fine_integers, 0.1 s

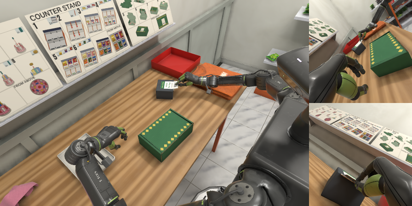R 652 -293 85, 69 48 -55, 45 31 84, 0, tips 16 42 124, 17 54 126, 6 45 62, -10 42 56, -22 42 51. L 538 255 155, 8 -34 -94, -20 92 -34, 26, tips 15 -26 124, 24 -67 126, 6 -67 125, -10 -41 65, -22 -39 59. Base. Camera 94 445 816, 53 -49 -70, -72 -69 -6
65218,-29264,8467,11223,21572,11665,0,1591,4198,12359,1750,5355,12604,621,4484,6246,-1047,4230,5595,-2202,4185,5120,53769,25495,15471,-3351,30372,-5385,2560,1485,-2640,12423,2408,-6692,12558,620,-6708,12494,-977,-4075,6539,-2169,-3928,5920,0,0,0

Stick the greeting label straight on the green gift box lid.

64341,-29995,9932,11057,21299,11973,0,1750,5519,11848,1955,3431,11765,621,4471,6293,-1068,4254,5560,-2143,4106,5129,53676,25472,15540,-3352,30365,-5390,2559,1498,-2648,12424,2410,-6686,12559,619,-6710,12490,-979,-4078,6553,-2147,-3894,5834,13,4,-8
